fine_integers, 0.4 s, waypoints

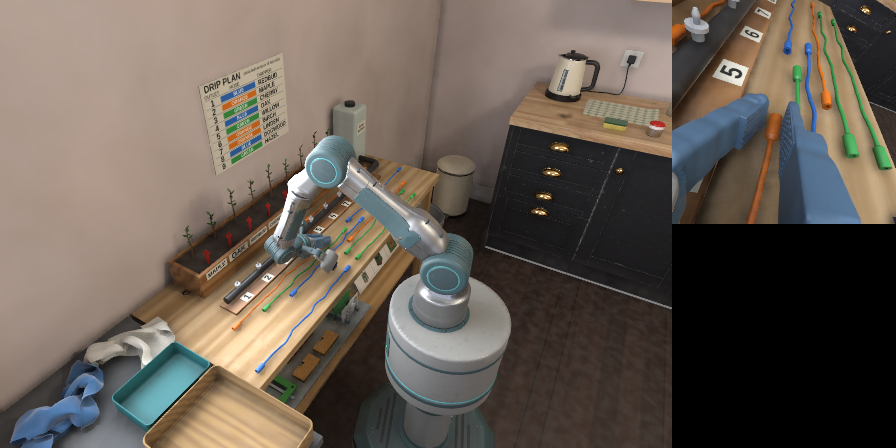R 442 -256 19, -35 -82 -44, -93 34 11, 18. Base. Camera 92 916 1001, 21 -77 -60, -97 -25 -1
44175,-25649,1898,12594,-16717,6436,1756,0,0,0

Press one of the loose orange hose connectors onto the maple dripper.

44271,-25589,2475,12595,-16728,6426,2432,6,-7,0
